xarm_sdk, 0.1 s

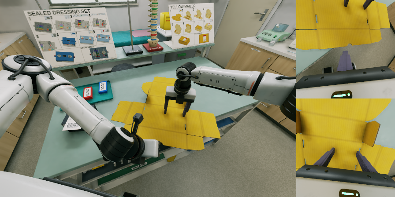R 535 -49 15, 0 0 -100, 3 -100 0, 90. L 315 29 10, 32 -31 -89, 2 -94 34, 0. Base. Camera 145 17 499, 69 15 -71, 21 -98 0
right.set_servo_cartesian([535.1, -48.8, 14.8, 180.0, -0.2, 1.4])
right.set_gripper_position(597)
left.set_servo_cartesian([314.8, 28.9, 9.9, 159.2, -17.2, 7.7])
left.set_gripper_position(0)
base.move(0.0, 0.0, 0.0)

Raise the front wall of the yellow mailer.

right.set_servo_cartesian([535.2, -48.7, -3.1, 180.2, -0.2, 1.5])
left.set_servo_cartesian([318.8, 29.7, 8.8, 159.2, -17.0, 7.7])
